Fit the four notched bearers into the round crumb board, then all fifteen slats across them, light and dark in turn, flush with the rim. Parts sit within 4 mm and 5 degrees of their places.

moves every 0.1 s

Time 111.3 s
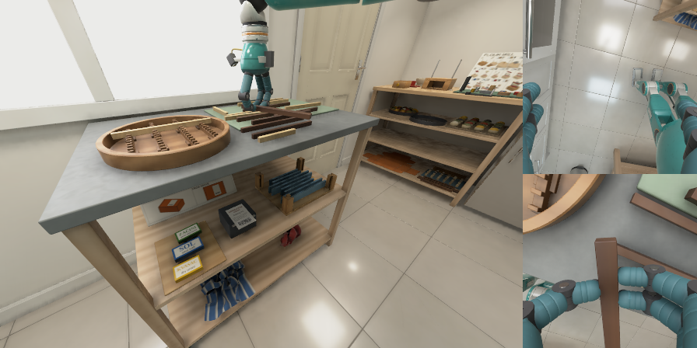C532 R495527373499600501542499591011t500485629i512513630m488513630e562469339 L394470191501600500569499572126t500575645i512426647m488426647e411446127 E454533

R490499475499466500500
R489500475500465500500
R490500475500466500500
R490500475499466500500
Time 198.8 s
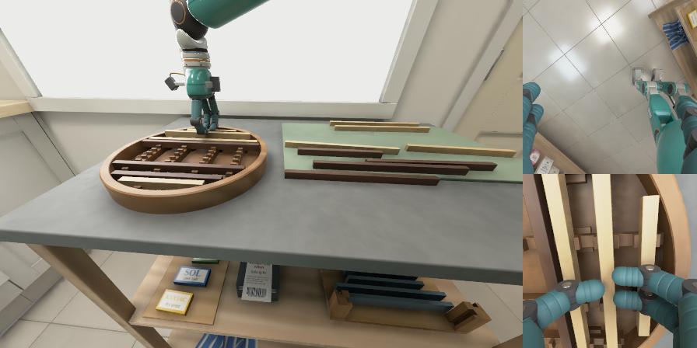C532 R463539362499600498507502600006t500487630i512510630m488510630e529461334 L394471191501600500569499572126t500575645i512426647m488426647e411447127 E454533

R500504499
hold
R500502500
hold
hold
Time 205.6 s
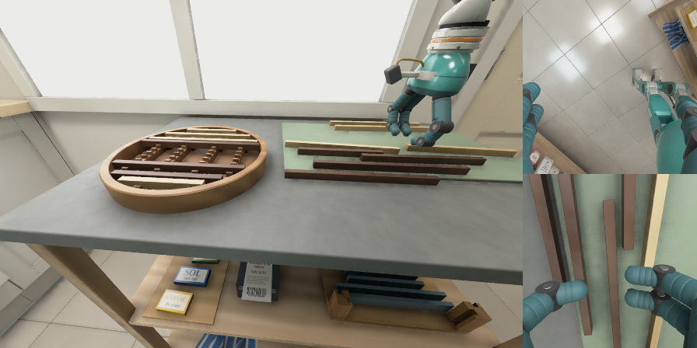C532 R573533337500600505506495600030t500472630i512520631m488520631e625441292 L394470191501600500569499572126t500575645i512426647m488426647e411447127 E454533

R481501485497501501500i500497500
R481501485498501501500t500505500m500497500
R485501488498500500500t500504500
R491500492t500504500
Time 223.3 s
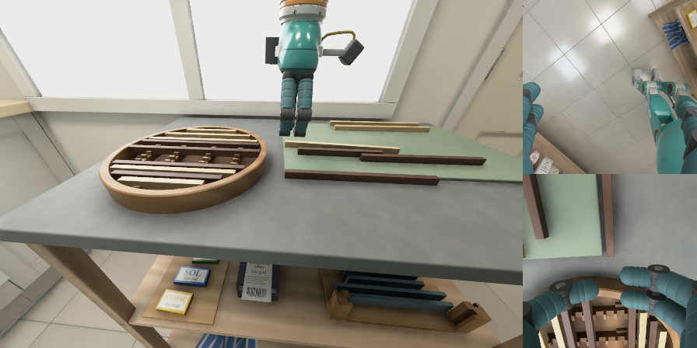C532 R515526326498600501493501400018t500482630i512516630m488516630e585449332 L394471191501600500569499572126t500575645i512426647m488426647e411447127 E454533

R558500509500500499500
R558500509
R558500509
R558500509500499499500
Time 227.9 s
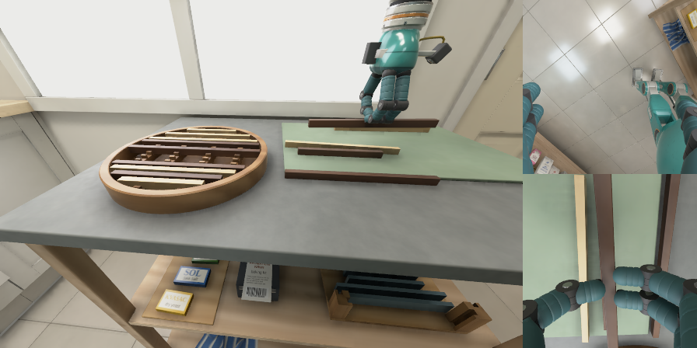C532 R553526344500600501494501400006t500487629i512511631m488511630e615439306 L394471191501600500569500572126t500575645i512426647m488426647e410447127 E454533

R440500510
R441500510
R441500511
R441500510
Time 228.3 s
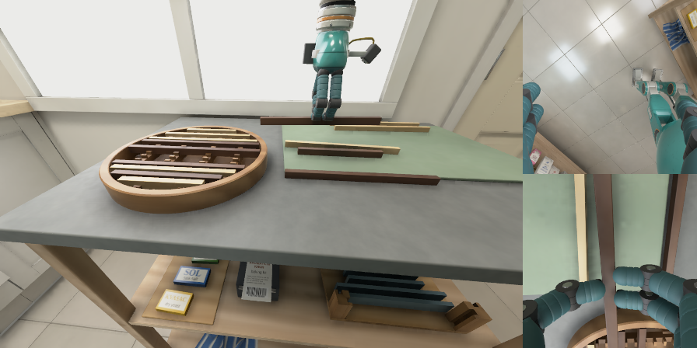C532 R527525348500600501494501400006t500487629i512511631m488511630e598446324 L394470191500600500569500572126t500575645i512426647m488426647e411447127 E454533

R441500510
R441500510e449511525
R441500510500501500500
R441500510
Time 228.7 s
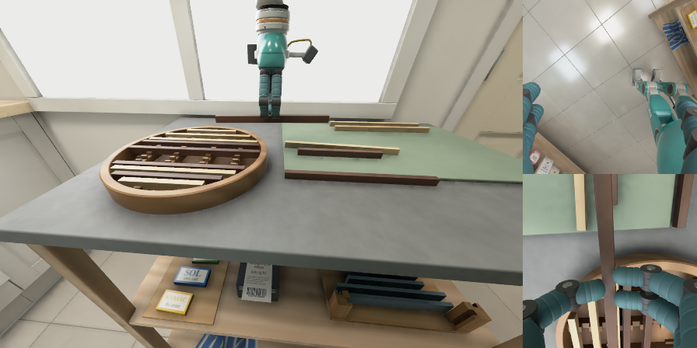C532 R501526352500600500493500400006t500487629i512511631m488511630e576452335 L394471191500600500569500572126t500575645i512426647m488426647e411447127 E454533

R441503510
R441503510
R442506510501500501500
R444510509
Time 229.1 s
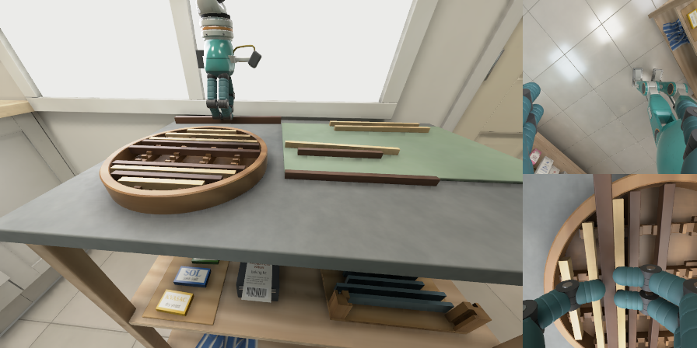C532 R476528355500600500493500400006t500487629i512511631m488511630e551458338 L394471191501600500569500572126t500575645i512426647m488426647e411447127 E454533

R453512508
R466511506
R481507504
hold
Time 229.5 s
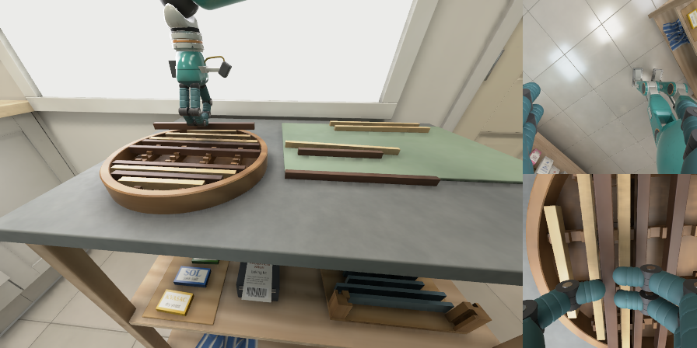C532 R463532357500600500493500400006t500487629i512511631m488511630e534463336 L394471191501600500569499572126t500575645i512426647m488426647e411447127 E454533

hold
hold
R500501500
R500504500498500501500
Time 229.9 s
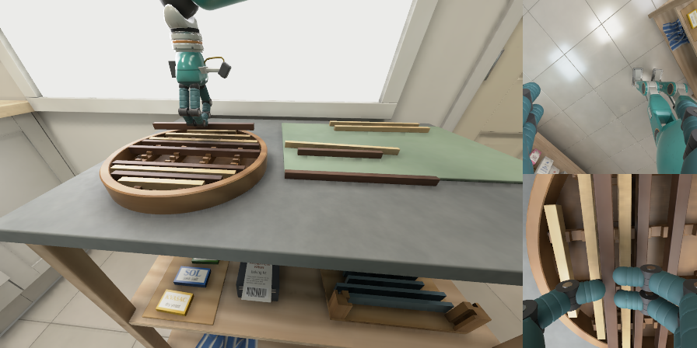C532 R463532357499600500493500400006t500487629i512511631m488511630e534463336 L394471191501600500569499572126t500575645i512426647m488426647e411447127 E454533

R500509500493500502500
R500512500491500502500
R501513500492500501500
R500511500
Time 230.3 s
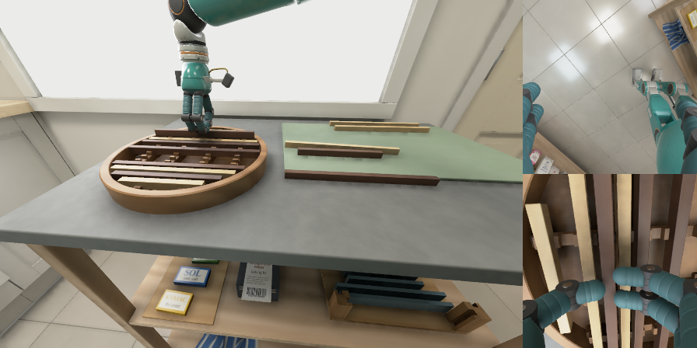C532 R463537357497599489493489401006t500487629i512511631m488511630e533467335 L394471191501600500569499572126t500575645i512426647m488426647e411447127 E454533

R500508500498500500500
R500505501
R500502502
R500501502504500500500
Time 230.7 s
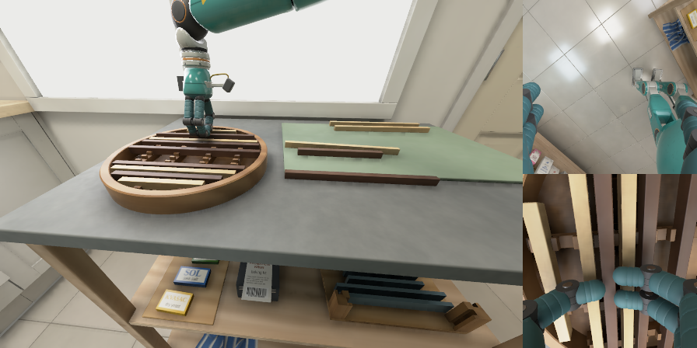C532 R463539358497599488493488401006t500487629i512511631m488511630e532469335 L394471191501600500569499572126t500575645i512426647m488426647e411447127 E454533

R500501499510500499500
R500501498511500499500
R500501499506500500500
R500501500
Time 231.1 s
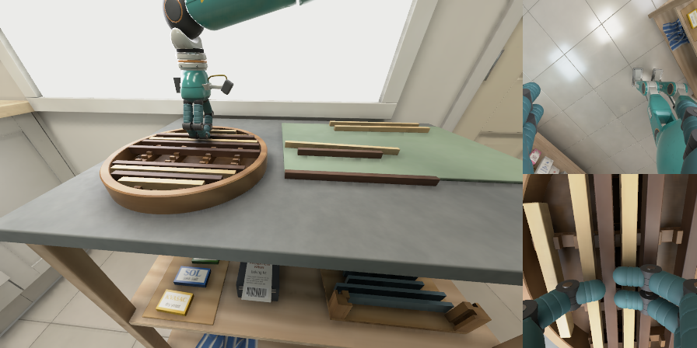C532 R463540357498600500493500400006t500488629i512511631m488511630e534467336 L394471191501600500569499572126t500575645i512426647m488426647e411447127 E454533

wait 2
Rt500502499i500498499m500498499
R500499500t500501500i500499500m500499500
R500498500t500498500i500502500m500502500
R500495500t500497500i500503500m500503500
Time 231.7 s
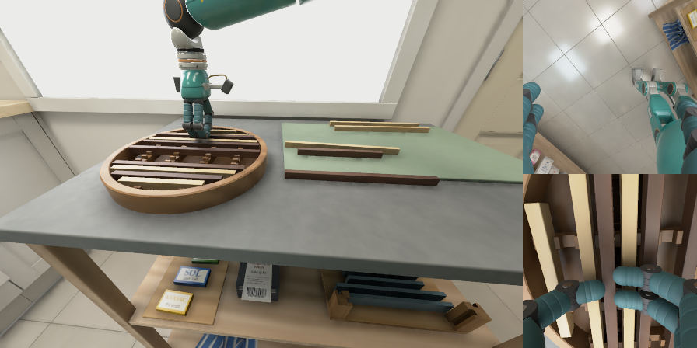C532 R463539357498600500493500400007t500487629i512511631m488511631e534467336 L394471191501600500569499572126t500575645i512426647m488426647e411447127 E454533

R502487500t500495500i500506500m500505500e502489501
R506479501
R522472506i500503500m500503500
R539472510
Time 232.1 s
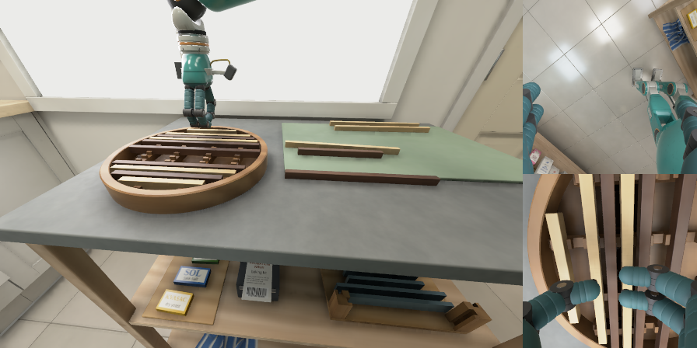C532 R467531358498600500493500400016t500483629i512516631m488516631e539461337 L394471191501600500569499572126t500575645i512426647m488426647e411447127 E454533

R553481513500500499500
R558493514
R560499515
R560499515
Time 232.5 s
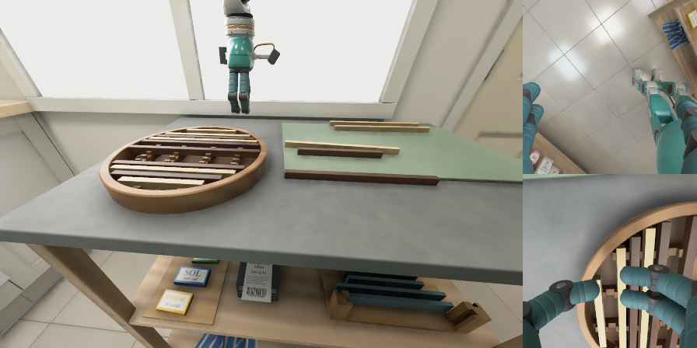C532 R491526365498600501493500400017t500482629i512517631m488516631e561456338 L394471191501600500569499572126t500575645i512426647m488426647e411447127 E454533

R561500514
R561500515
R561500515
R560500515500499499500
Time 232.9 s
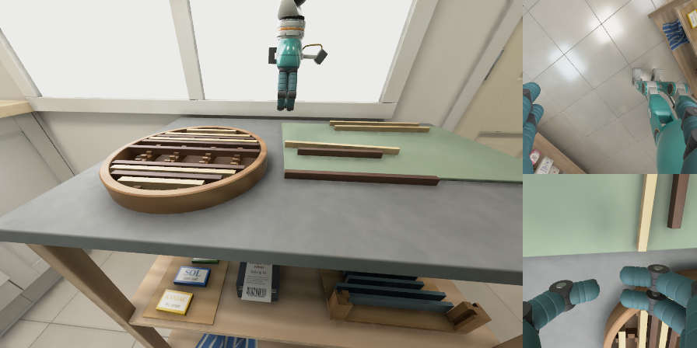C532 R518526372498600501493500400017t500482629i512517631m488516631e581453334 L394471191501600500569499572126t500575645i512426647m488426647e411447127 E454533

R560500515
R560500515
R561500515
R561500514
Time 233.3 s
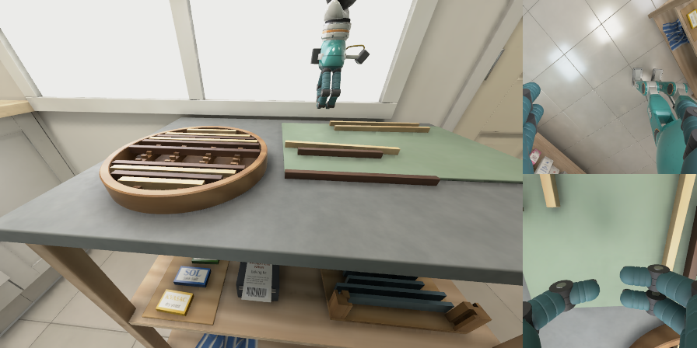C532 R544526379499600501494501400017t500482629i512517631m488516631e596449327 L394471191501600500569499572126t500575645i512426647m488426647e411447127 E454533

R561501515
R560501515
R560503515
R560506515
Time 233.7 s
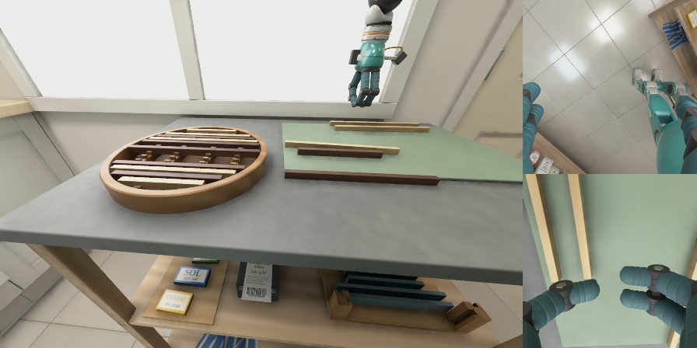C532 R570526386499600500494500400017t500482629i512517631m488516631e603447321 L394471191501600500569499572126t500575645i512426647m488426647e411447127 E454533

R558512514
R553515513501499499500
R541515510
R526512507
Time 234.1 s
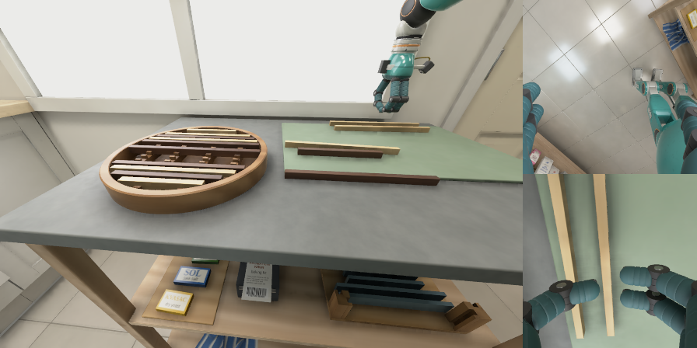C532 R593532391500600501495501400017t500482629i512517631m488516631e604449321 L394471191501600500569499572126t500575645i512426647m488426647e411447127 E454533

R512507504
R503502501500500500500
hold
hold
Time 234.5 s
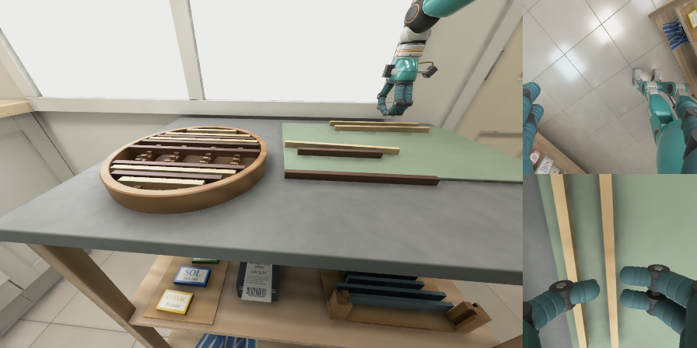C532 R596534392500600501495501400017t500482629i512517631m488516631e603450322 L394471191501600500569499572126t500575645i512426647m488426647e411447127 E454533

R500509500
R500517500
R500521500
R500519500
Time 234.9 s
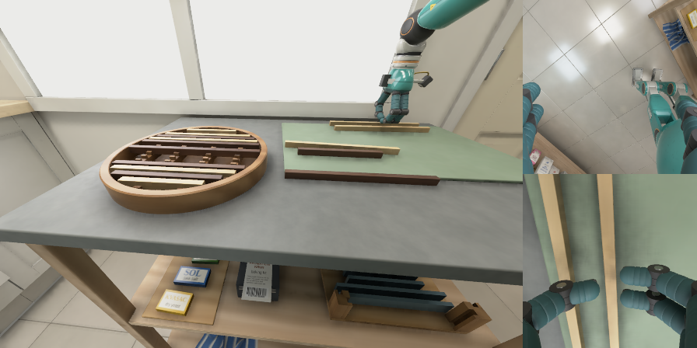C532 R596540392500600501495501400017t500482629i512517631m488516631e602452323 L394471191501600500569499572126t500575645i512426647m488426647e411447127 E454533

R500515500
R499509500e495500503
R500504500e497499502
R499501500
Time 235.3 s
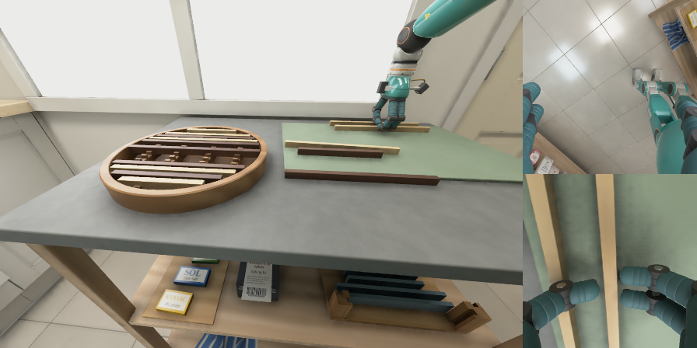C532 R596544392500600501495501400017t500482629i512517631m488516631e601453324 L394471191501600500569499572126t500575645i512426647m488426647e411447127 E454533

hold
hold
Rt500505500i500496500m500496500
Rt500506500i500495500m500495500
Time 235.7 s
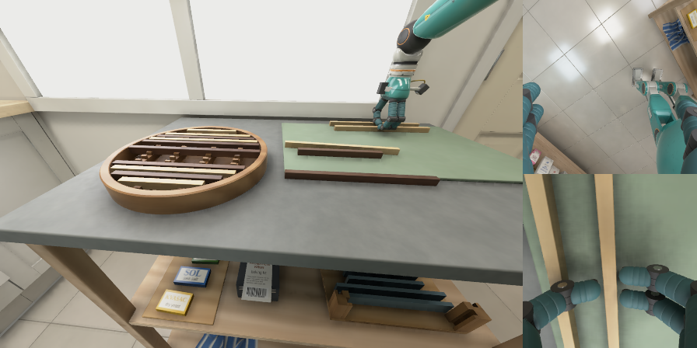C532 R596544392500600501495501400013t500485629i512515631m488515631e601454324 L394471191501600500569499572126t500575645i512426647m488426647e411447127 E454533

Ri500495500m500495500
Rt500504500i500495500m500495500
Ri500495500m500495500
Rt500499499i500499499m500499499
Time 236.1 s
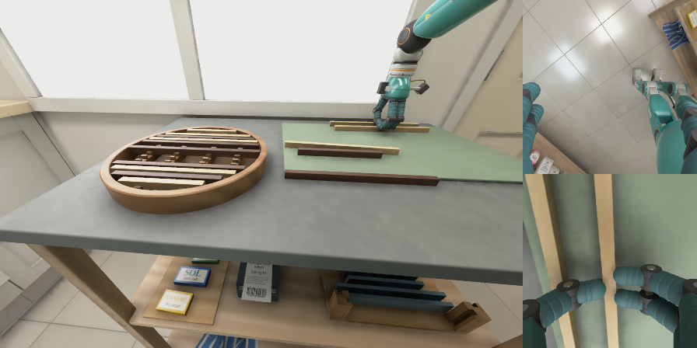C532 R596544392500600501495501400006t500488630i512511632m488511632e601454324 L394471191501600500569499572126t500575645i512426647m488426647e411447127 E454533

Rt500501498i500498498m500498498
Rt500504496i500497497m500497497
R500500500
R500498500t500505498i500496499m500496499
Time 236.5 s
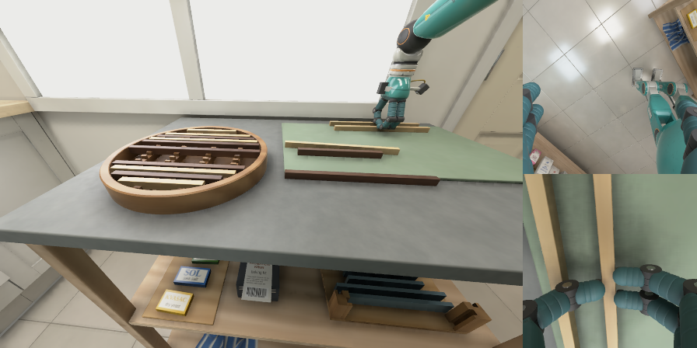C532 R596544392500600501495501400006t500487629i512511630m488511630e601454324 L394471191501600500569499572126t500575645i512426647m488426647e411447127 E454533

R500495500
R500489500
R498481499t500506497i500496498
R490468497
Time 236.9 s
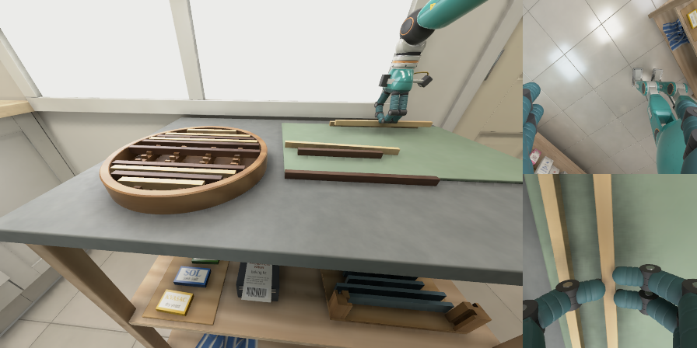C532 R595540392500600501495501400006t500487630i512510631m488510631e602451323 L394471191501600500569499572126t500575645i512426647m488426647e411447127 E454533

R479459493
R463466487
R450482482
R444493481
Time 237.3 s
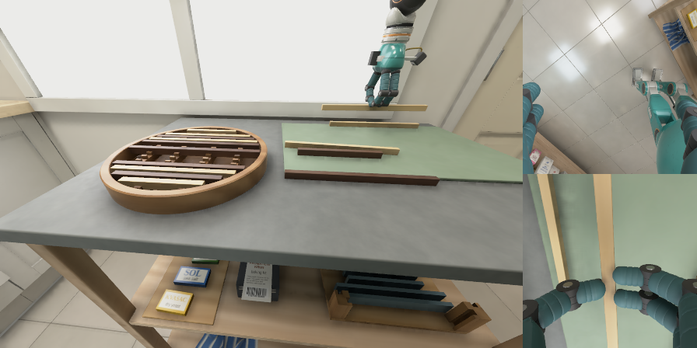C532 R578526386500600501495501400006t500487630i512511631m488511631e605446319 L394471191501600500569499572126t500575645i512426647m488426647e410447127 E454533

R442498481
R442500480
R442500480
R442500480
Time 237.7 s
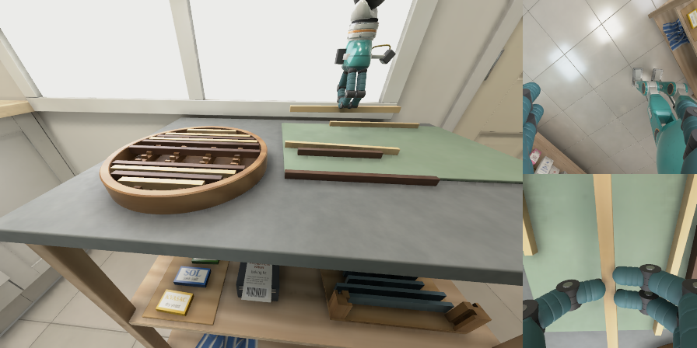C532 R552526377500600501495501400006t500487630i512511631m488511631e602447322 L394471191501600500569499572126t500575645i512426647m488426647e410447127 E454533

R442500480499501500500
R442500481
R442500481e471506518
R442500480
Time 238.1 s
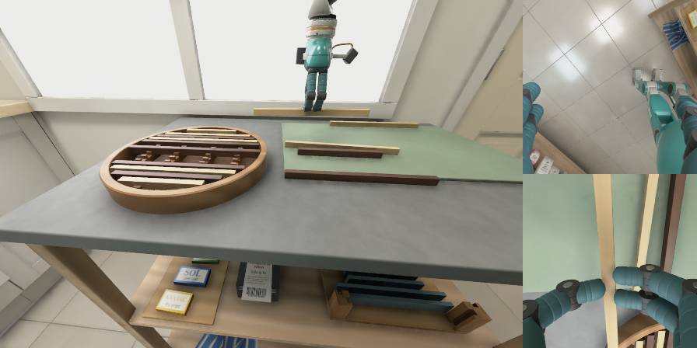C532 R527526368500600501494501400006t500488630i512511631m488511631e591450329 L394471191501600500569500572126t500575645i512426647m488426647e410447127 E454533

R443500480
R443500481
R442500480500501501500
R442500480
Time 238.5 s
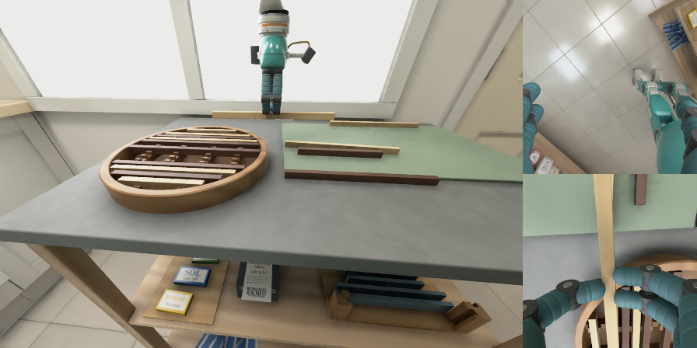C532 R502526359500600501493501400006t500488630i512511631m488511631e575454336 L394470191500600500569500572126t500575645i512426647m488426647e411447127 E454533

R442500480e452506510
R443503480e449506507
R443505481
R444508481
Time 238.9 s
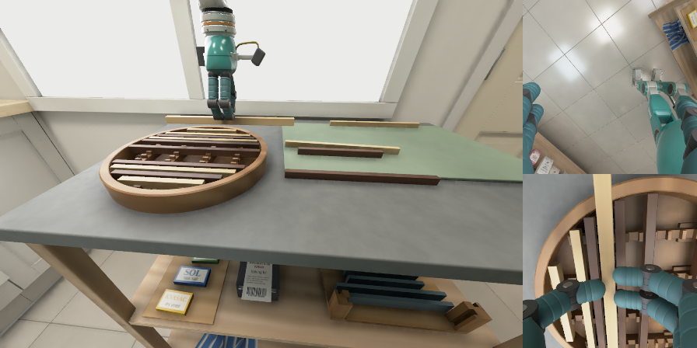C532 R477527350499600500493500400006t500488630i512511631m488511631e554457339 L394470191500600500569500572126t500575645i512426647m488426647e411447127 E454533

R447512482m500495497
R461512486
R475509491
R488504497
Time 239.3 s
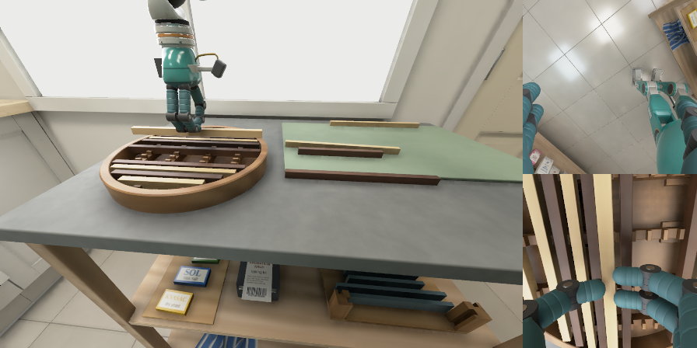C532 R462531344499600500493500400006t500487630i512511631m488511631e537461337 L394470191501600500569499572126t500575645i512426647m488426647e411447127 E454533

hold
R501500500
hold
R500501500
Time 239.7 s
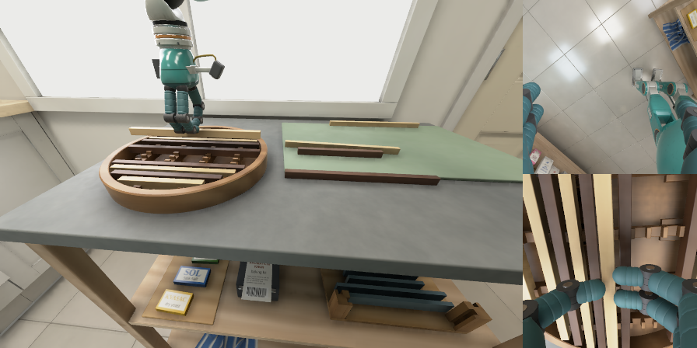C532 R462531344499600500493500400006t500487630i512511631m488511631e536462336 L394470191501600500569499572126t500575645i512426647m488426647e411447127 E454533

R499506500496500501500
R499511499492500502500
R500511500492500502500
R500508500494500501500
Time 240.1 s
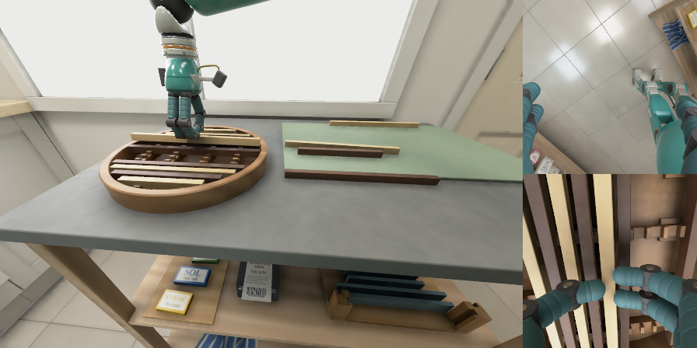C532 R462535344497600491493491401006t500487630i512511631m488511631e536465337 L394470191501600500569499572126t500575645i512426647m488426647e411447127 E454533

R500505500
R501503500499500500500
R501503500500500499500
R500504500
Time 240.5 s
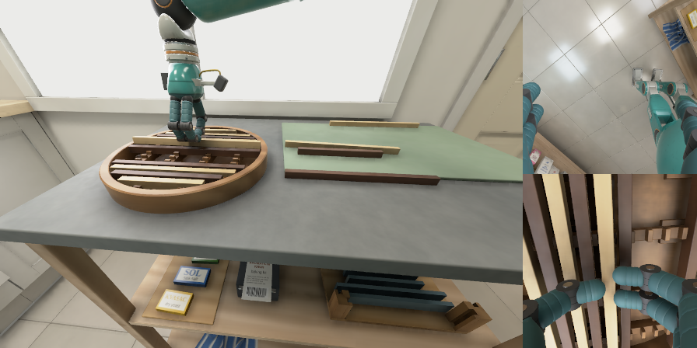C532 R462537344498599489493489401006t500487630i512511631m488511631e536466337 L394470191501600500569499572126t500575645i512426647m488426647e411447127 E454533

R499505500500500499500
R500505500
R500503501
R500501503501500500500
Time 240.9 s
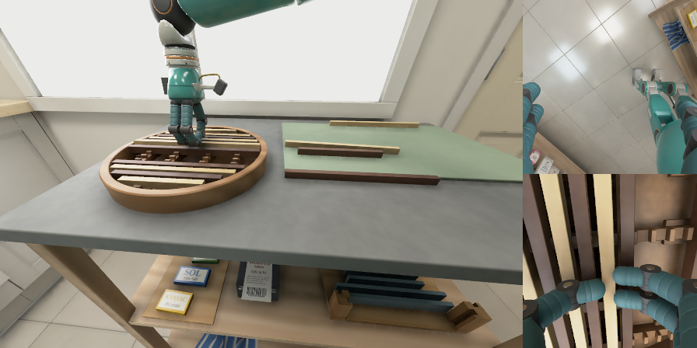C532 R462539344499599489493489401006t500487630i512511631m488511631e535467336 L394470191501600500569499572126t500575645i512426647m488426647e411447127 E454533

R500500501506500499500
R500500498511500499500
R500501498509500499500
R500501499
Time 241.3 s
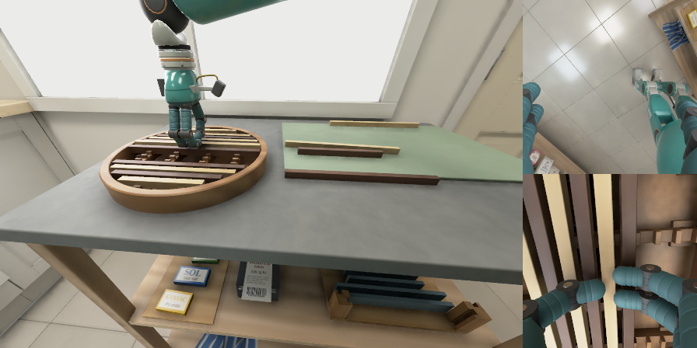C532 R462539344500600501493501400006t500487630i512511631m488510631e535466336 L394470191501600500569499572126t500575645i512426647m488426647e411447127 E454533

R500501500
hold
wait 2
Rt500503498i500498499m500498499
R500499500t500500501i500499500m500499500
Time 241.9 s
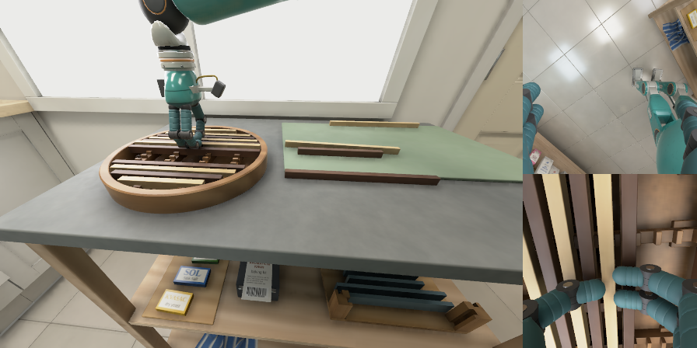C532 R462539344500600500493500400006t500487630i512511631m488511631e535466336 L394470191501600500569499572126t500575645i512426647m488426647e411447127 E454533

R500497500t500498500i500502500m500502500
R500494500t500497500i500503500m500503500
R502487500t500495500i500507500m500507500
R507480500t500496500i500505500m500505500
